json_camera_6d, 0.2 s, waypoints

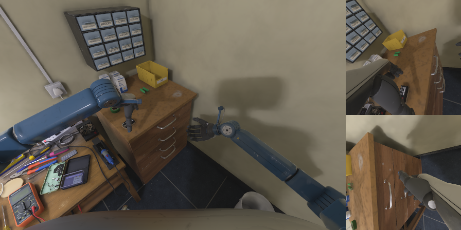R 79 79 869, -98 -1 17, 17 24 96, 0, tips 91 136 113, 33 114 149, 7 120 158, -19 111 150, -45 97 129. L -221 14 744, 0 72 69, 2 69 -72, 136, tips 21 15 175, 30 -148 177, 6 -149 178, -18 -150 173, -40 -147 146. Camera 749, 0 -72 -70
{"right": {"position": [0.079, 0.079, 0.869], "rotation": [0.047, -0.970, 0.238, 0.166, 0.242, 0.956], "gripper": 0.000, "thumb": [0.091, 0.136, 0.113], "index": [0.033, 0.114, 0.149], "middle": [0.007, 0.120, 0.158], "ring": [-0.019, 0.111, 0.150], "little": [-0.045, 0.097, 0.129]}, "left": {"position": [-0.221, 0.014, 0.744], "rotation": [1.000, -0.011, 0.012, 0.017, 0.693, -0.720], "gripper": 0.136, "thumb": [0.021, 0.015, 0.175], "index": [0.030, -0.148, 0.177], "middle": [0.006, -0.149, 0.178], "ring": [-0.018, -0.150, 0.173], "little": [-0.040, -0.147, 0.146]}}

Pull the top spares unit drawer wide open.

{"right": {"position": [0.066, 0.076, 0.877], "rotation": [0.206, -0.932, 0.300, 0.096, 0.324, 0.941], "gripper": 0.000, "thumb": [0.092, 0.136, 0.113], "index": [0.033, 0.114, 0.149], "middle": [0.007, 0.120, 0.158], "ring": [-0.019, 0.111, 0.150], "little": [-0.045, 0.097, 0.129]}, "left": {"position": [-0.221, 0.014, 0.744], "rotation": [1.000, -0.011, 0.012, 0.017, 0.694, -0.720], "gripper": 0.136, "thumb": [0.021, 0.015, 0.175], "index": [0.030, -0.148, 0.177], "middle": [0.006, -0.149, 0.178], "ring": [-0.018, -0.150, 0.173], "little": [-0.040, -0.147, 0.146]}}
